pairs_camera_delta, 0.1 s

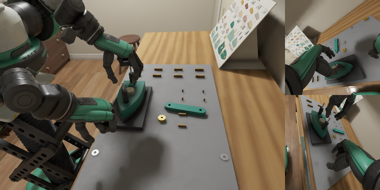R -104 95 472, 8 79 60, 79 -42 45, 25, tips 15 19 125, 15 75 126, 6 43 74, -10 40 66, -21 39 59. L -53 -49 555, 10 79 60, -99 10 4, 42, tips 15 -18 124, 24 -75 126, 7 -75 125, -10 -40 66, -22 -39 59. Base. Camera 442, -9 -80 -60

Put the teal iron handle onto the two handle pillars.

R: position x=+0 y=+0 z=+0 thumb thumb_x=+0 thumb_y=+0 thumb_z=+0 index index_x=+0 index_y=+0 index_z=+0 middle middle_x=+0 middle_y=+0 middle_z=+0 ring ring_x=+0 ring_y=+1 ring_z=-1 little little_x=+0 little_y=+0 little_z=+0 | L: position x=+21 y=-12 z=-8 rotation rx=-1.8 ry=-8.0 rz=-5.7 grip=+1 thumb thumb_x=+0 thumb_y=+0 thumb_z=+0 index index_x=+0 index_y=+0 index_z=+0 middle middle_x=+0 middle_y=-1 middle_z=+0 ring ring_x=+0 ring_y=+0 ring_z=+0 little little_x=+0 little_y=+0 little_z=+0 | base forward=+0 left=+0 turn_left=+0.0
